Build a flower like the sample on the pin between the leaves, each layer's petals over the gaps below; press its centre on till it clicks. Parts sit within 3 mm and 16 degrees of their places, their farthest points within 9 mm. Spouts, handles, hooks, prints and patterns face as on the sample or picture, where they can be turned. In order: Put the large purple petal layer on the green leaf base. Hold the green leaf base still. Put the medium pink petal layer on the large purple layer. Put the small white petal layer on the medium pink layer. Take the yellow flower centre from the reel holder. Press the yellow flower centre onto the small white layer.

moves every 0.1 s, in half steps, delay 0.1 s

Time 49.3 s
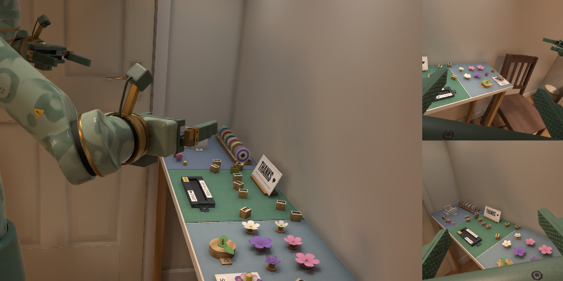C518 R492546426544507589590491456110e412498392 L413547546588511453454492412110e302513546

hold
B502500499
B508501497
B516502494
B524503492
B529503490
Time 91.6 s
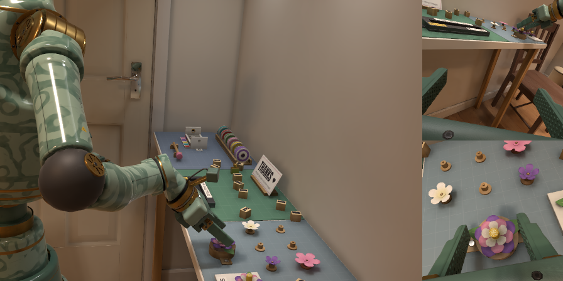C518 R519624475572568516523500403060e454565402 L436633560584512447448492415110e325594581

R469440493
R455442491
R459458492
R475476494
hold
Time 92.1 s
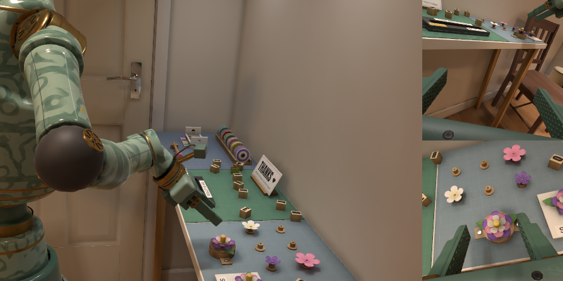C518 R510611474571568517523500403060e455554396 L436633560584512447448492415110e325594581

R499498498
hold
hold
hold
hold
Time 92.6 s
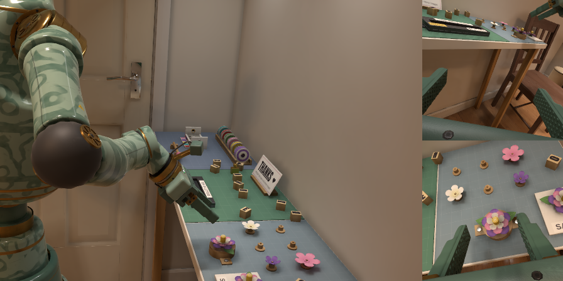C518 R509610473572568517523500403060e455553396 L436633560584512447448492415110e325594581

hold
hold
hold
hold
hold
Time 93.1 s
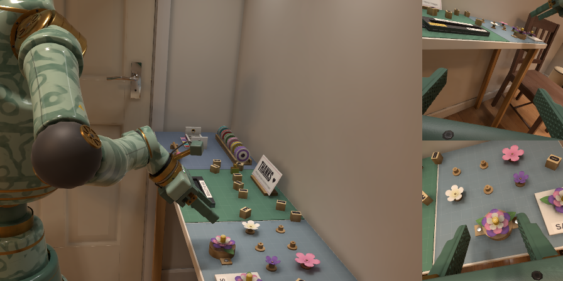C518 R509610473572568516523500403060e455553396 L436633560584512447448492415110e325594581

done
